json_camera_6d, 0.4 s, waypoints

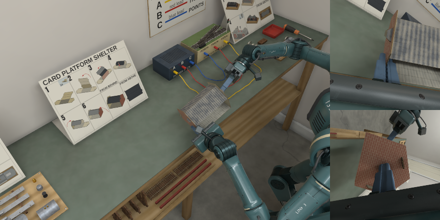R 231 -79 1257, -62 77 -13, -1 -17 -99, 0. L 119 70 1229, -41 -32 85, 76 -64 12, 1. Base. Camera 1894, -2 -70 -71
{"right": {"position": [0.231, -0.079, 1.257], "rotation": [0.783, 0.611, -0.116, -0.013, -0.171, -0.985], "gripper": 0.000}, "left": {"position": [0.119, 0.070, 1.229], "rotation": [-0.509, -0.696, -0.507, 0.756, -0.642, 0.123], "gripper": 0.001}, "base": [0.000, 0.000, 0.000]}

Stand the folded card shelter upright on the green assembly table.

{"right": {"position": [0.238, -0.087, 1.258], "rotation": [0.782, 0.611, -0.122, -0.017, -0.175, -0.984], "gripper": 0.000}, "left": {"position": [0.119, 0.070, 1.228], "rotation": [-0.504, -0.698, -0.509, 0.765, -0.634, 0.112], "gripper": 0.003}, "base": [0.000, 0.000, 0.000]}
